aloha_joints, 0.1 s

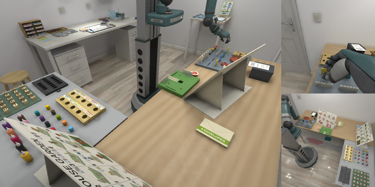R joints -27 50 127 -48 52, 506 265 917, 14 60 -79, 98 -22 0, 14, tips 15 32 125, 24 61 126, 7 62 126. Torso joints 749. Base. Camera 765 -1155 1357, -51 60 -62, 77 64 -2
[-0.467, 0.865, 2.219, -0.836, 0.913, 0.15, 0.015, 0.032, 0.125, 0.024, 0.061, 0.126, 0.007, 0.062, 0.126, 0.749, 0.000, 0.000, 0.000]

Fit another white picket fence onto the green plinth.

[-0.452, 0.904, 2.199, -0.855, 0.909, 0.15, 0.015, 0.031, 0.125, 0.024, 0.061, 0.126, 0.007, 0.062, 0.126, 0.749, 0.000, 0.000, 0.000]
